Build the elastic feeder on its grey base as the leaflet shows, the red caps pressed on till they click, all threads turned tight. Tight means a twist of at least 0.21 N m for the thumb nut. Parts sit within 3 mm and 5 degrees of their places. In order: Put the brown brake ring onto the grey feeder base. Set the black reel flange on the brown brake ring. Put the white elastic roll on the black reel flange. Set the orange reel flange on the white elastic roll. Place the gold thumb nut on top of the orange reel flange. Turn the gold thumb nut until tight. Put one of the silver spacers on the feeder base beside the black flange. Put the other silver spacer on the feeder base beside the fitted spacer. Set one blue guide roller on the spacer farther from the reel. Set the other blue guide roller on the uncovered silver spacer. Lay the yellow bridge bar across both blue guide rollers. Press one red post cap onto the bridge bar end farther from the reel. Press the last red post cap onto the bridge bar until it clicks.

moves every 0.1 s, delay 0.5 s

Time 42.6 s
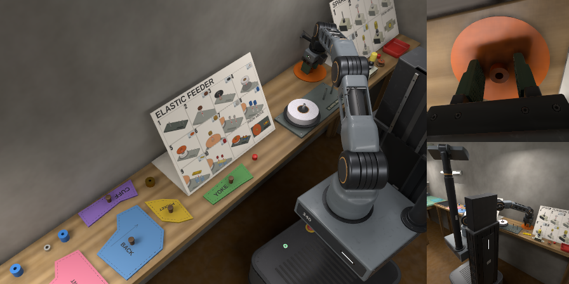C549 R598774591488599512572500570042e606706503

hold
hold
hold
hold
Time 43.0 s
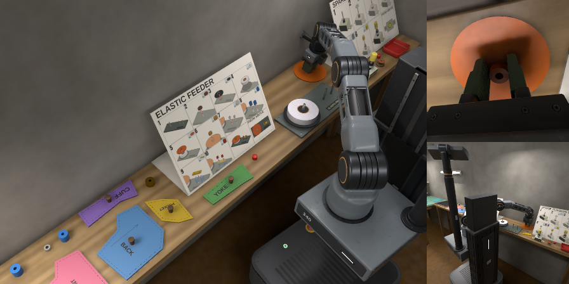C549 R598774591488599512572500570025e606706503

hold
R500492499
R500483498
R499474491
R498470482
R496470468
R494475456
R490479450
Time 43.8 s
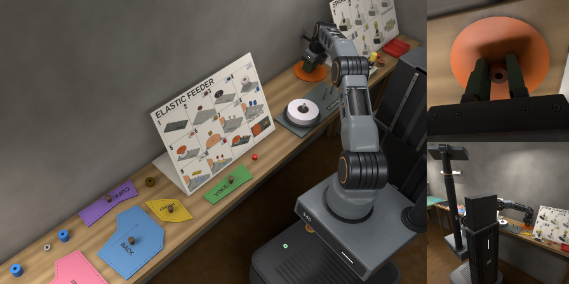C549 R598772591488599512572500570025e606704502

R486482449
R484485449
R483487449
R483489448
